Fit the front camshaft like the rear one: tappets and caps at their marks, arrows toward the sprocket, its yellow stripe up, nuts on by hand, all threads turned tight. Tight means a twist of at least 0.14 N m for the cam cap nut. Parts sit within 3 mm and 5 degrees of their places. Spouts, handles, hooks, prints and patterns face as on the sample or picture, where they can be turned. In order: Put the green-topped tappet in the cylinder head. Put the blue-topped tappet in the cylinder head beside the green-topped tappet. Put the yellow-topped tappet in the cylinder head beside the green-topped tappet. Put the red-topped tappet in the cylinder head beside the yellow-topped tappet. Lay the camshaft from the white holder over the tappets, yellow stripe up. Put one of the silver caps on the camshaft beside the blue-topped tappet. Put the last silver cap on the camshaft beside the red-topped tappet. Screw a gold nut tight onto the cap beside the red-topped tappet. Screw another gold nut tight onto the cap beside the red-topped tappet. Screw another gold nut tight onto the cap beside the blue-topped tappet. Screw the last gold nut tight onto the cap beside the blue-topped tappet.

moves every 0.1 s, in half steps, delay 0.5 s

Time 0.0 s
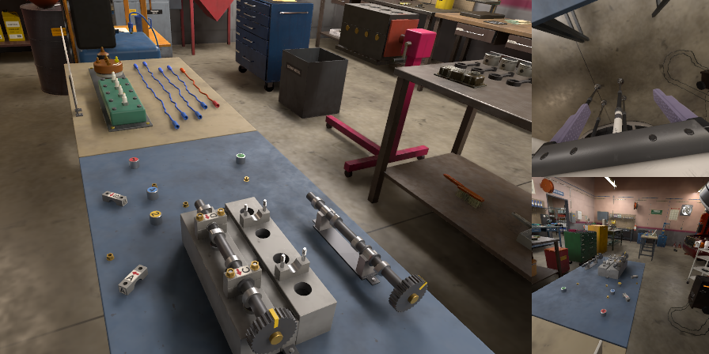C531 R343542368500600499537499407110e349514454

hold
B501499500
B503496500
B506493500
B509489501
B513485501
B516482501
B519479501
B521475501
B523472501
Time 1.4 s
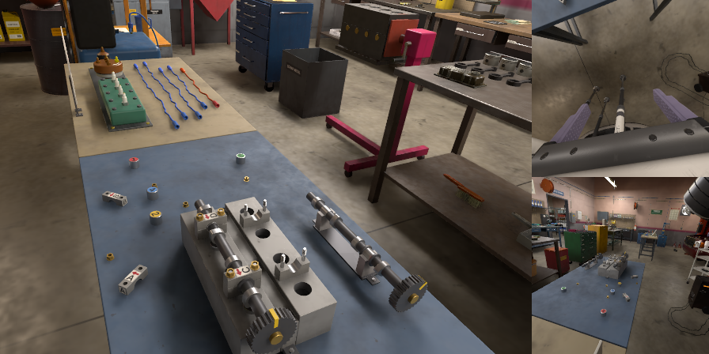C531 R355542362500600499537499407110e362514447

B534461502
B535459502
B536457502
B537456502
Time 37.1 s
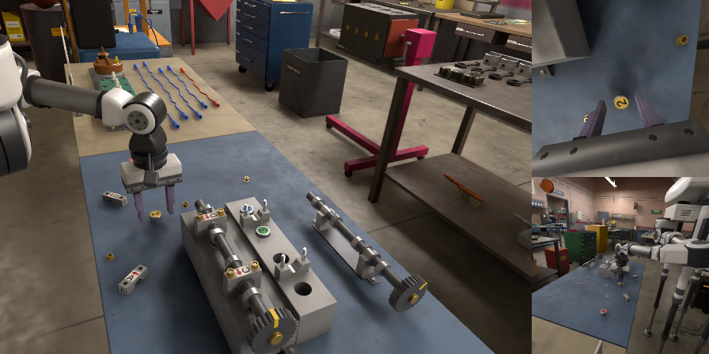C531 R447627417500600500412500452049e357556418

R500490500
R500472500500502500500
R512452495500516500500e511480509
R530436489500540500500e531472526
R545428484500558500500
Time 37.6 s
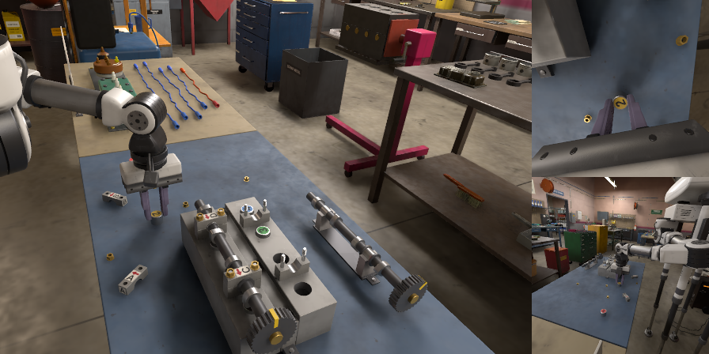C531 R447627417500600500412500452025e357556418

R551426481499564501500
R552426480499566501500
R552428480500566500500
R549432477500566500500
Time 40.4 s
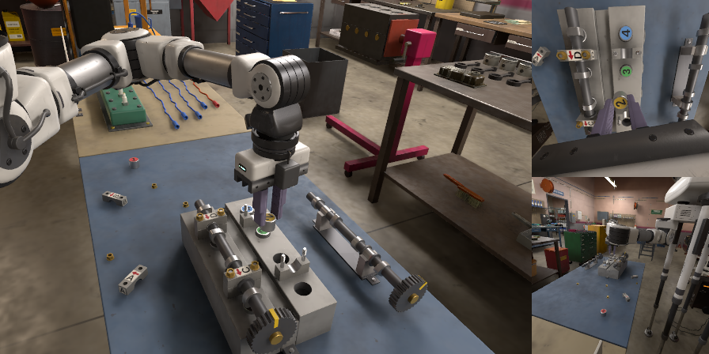C531 R507599377500600500586500550025e441549437

hold
R499514499
R500530497500498500500
R500540497
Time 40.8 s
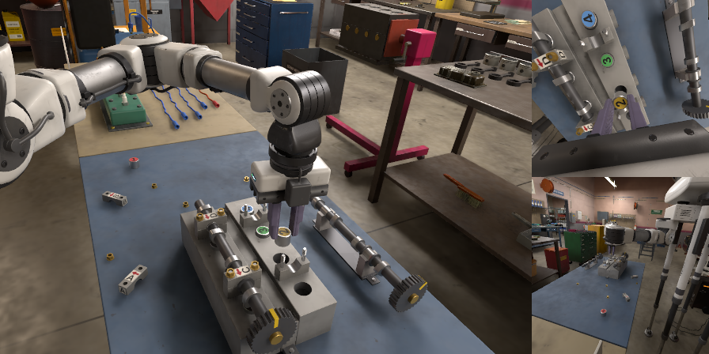C531 R512601374500600500596500527025e445550436

R500540497
R499532499
R500524500
R500520500
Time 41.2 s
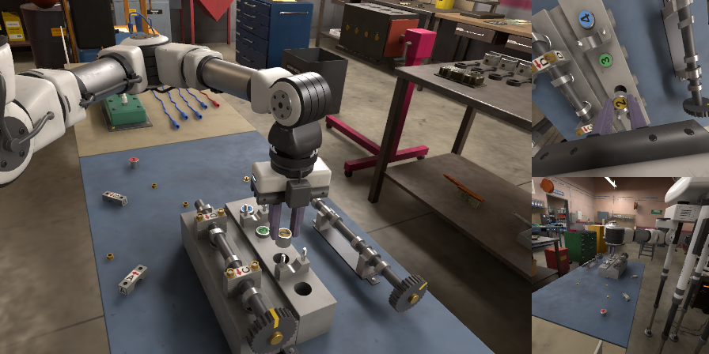C531 R511603374500600500596500527025e445551436

R500518500
hold
hold
R500502500500500500526
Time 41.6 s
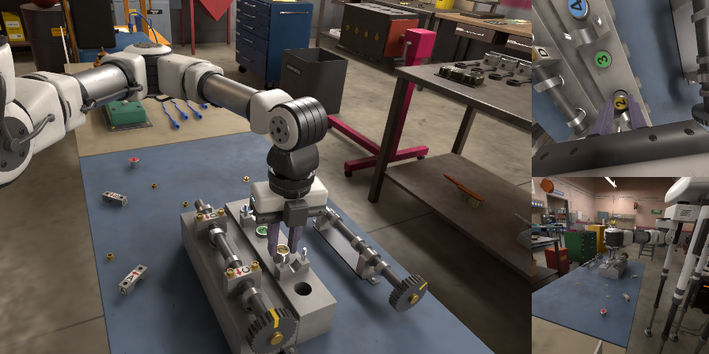C531 R512611373500600500596500528025e445554436

hold
hold
hold
hold
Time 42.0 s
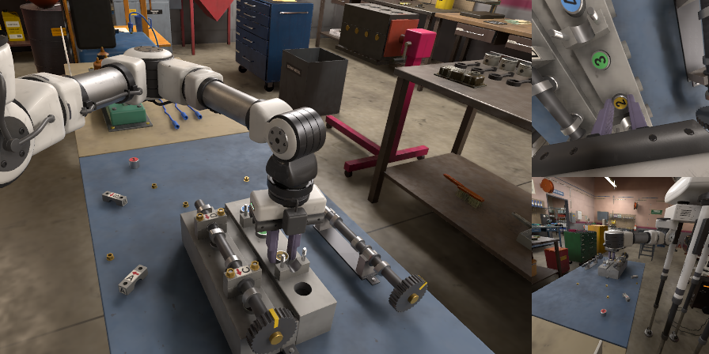C531 R512614373500600500596500528024e445555436

hold
R500496500
R500480500
R497460503500494500500
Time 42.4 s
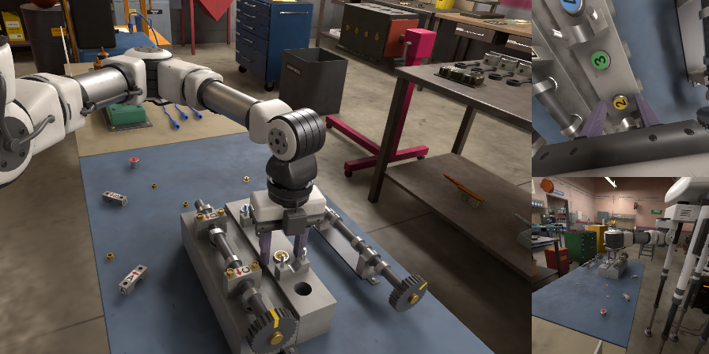C531 R512614373500600500596500528050e445556436

R484446518500476500500
R469440534500458500500e454478515
R457450545500444500500
R452464551500436500500
R449472554500432500500
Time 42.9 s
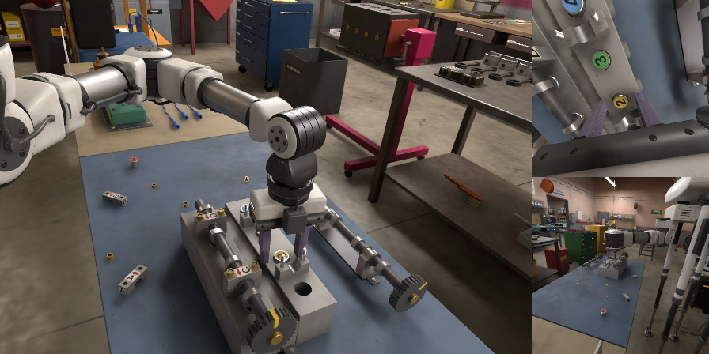C531 R512611373500600500596500528050e445553436

R449474554500430500500
R449478554500430500500
R449484554499432501500
R452492554500432503500e421498499
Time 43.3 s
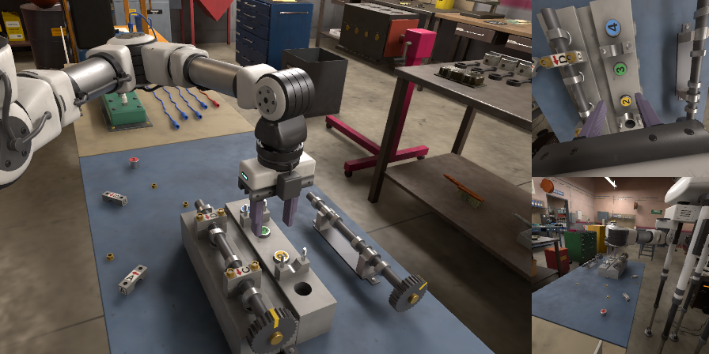C531 R504599381500600500581500559050e432549439

R451498553501432501500e424500493
R451504553500432500500e420500489
R449510554500432500500e421502485
R449516554501432501500e423508483
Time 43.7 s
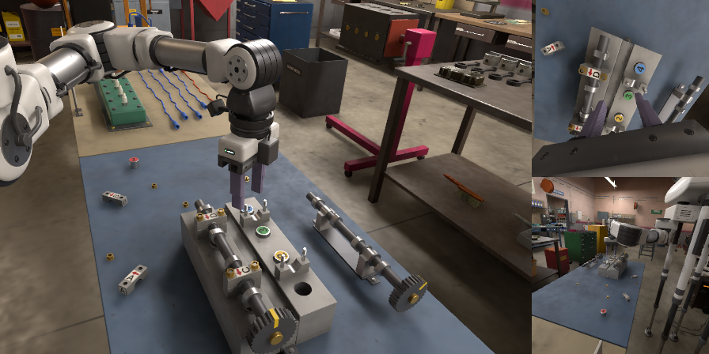C531 R493594393501600500540500591050e413546440

R451518553501432501500
R452520554500432500500
R449520554500432500500
R449520554501432501500
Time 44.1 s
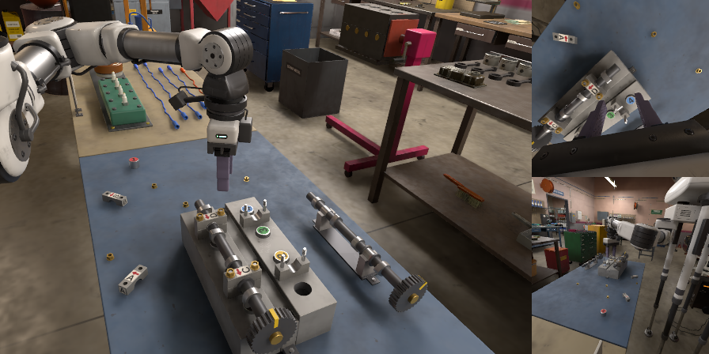C531 R483594405500600499490501599050e396546438

R451520553501432501500
R451520553500432500500
R449520554500432500500
R450520556503432500500e455512474
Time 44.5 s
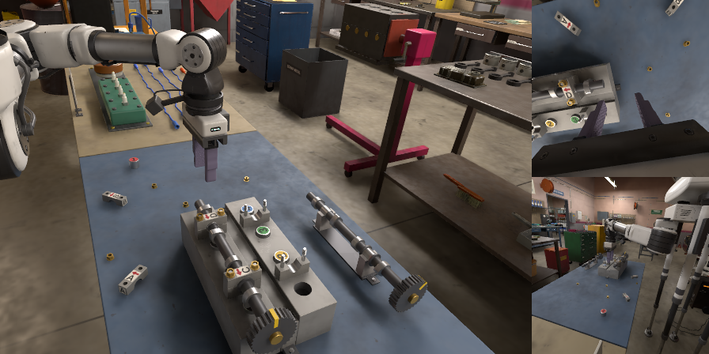C531 R472598417500600499442501581050e380548433

R452520554503432500500e459512472
R451520553500432500500e465514473
R449518554500432500500
R449520554501432501500
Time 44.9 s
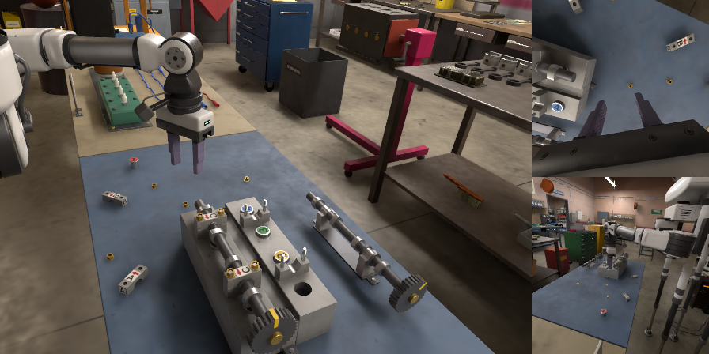C531 R461603429500600499409501542050e368549426

R451520553501432501500
R451520553500432500500
R449520554500432500500
R450520556501432501500
